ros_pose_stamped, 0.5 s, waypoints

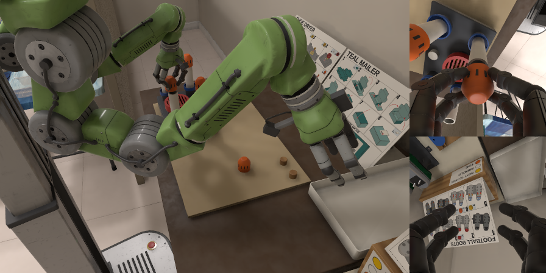R 447 -491 438, 44 -36 -82, 62 78 0, 60, tips 18 -38 147, 18 38 147, -18 38 147, -18 -38 147. L 391 219 266, -4 22 -97, -98 -19 -1, 25, tips 19 20 145, 18 -21 146, -18 -20 145, -18 20 145. Base. Camera 64 -731 839, 33 69 -65, 88 -47 -6
right_pose: {position: {x: 0.4474, y: -0.4914, z: 0.4383}, orientation: {x: 0.315, y: 0.901, z: -0.101, w: 0.280}}
right_gripper: {position: 0.0599}
right_thumb: {thumb_x: 0.0184, thumb_y: -0.0381, thumb_z: 0.1468}
right_index: {index_x: 0.0184, index_y: 0.0378, index_z: 0.1465}
right_middle: {middle_x: -0.0184, middle_y: 0.0378, middle_z: 0.1465}
right_ring: {ring_x: -0.0184, ring_y: -0.0379, ring_z: 0.1465}
left_pose: {position: {x: 0.3909, y: 0.2193, z: 0.2664}, orientation: {x: -0.766, y: 0.632, z: 0.086, w: 0.075}}
left_gripper: {position: 0.0248}
left_thumb: {thumb_x: 0.0189, thumb_y: 0.0203, thumb_z: 0.1451}
left_index: {index_x: 0.0184, index_y: -0.0205, index_z: 0.1456}
left_middle: {middle_x: -0.0184, middle_y: -0.0195, middle_z: 0.1451}
left_ring: {ring_x: -0.0184, ring_y: 0.0196, ring_z: 0.1448}
base: {forward: 0.0000, left: 0.0000, turn_left: 0.000}

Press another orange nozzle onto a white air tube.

right_pose: {position: {x: 0.4473, y: -0.4915, z: 0.4381}, orientation: {x: 0.316, y: 0.901, z: -0.100, w: 0.280}}
right_gripper: {position: 0.0602}
right_thumb: {thumb_x: 0.0184, thumb_y: -0.0384, thumb_z: 0.1469}
right_index: {index_x: 0.0184, index_y: 0.0382, index_z: 0.1466}
right_middle: {middle_x: -0.0184, middle_y: 0.0382, middle_z: 0.1465}
right_ring: {ring_x: -0.0184, ring_y: -0.0382, ring_z: 0.1466}
left_pose: {position: {x: 0.3841, y: 0.2130, z: 0.2629}, orientation: {x: -0.770, y: 0.628, z: 0.047, w: 0.105}}
left_gripper: {position: 0.0100}
left_thumb: {thumb_x: 0.0178, thumb_y: 0.0012, thumb_z: 0.1370}
left_index: {index_x: 0.0204, index_y: 0.0095, index_z: 0.1316}
left_middle: {middle_x: -0.0164, middle_y: 0.0076, middle_z: 0.1331}
left_ring: {ring_x: -0.0164, ring_y: -0.0065, ring_z: 0.1337}
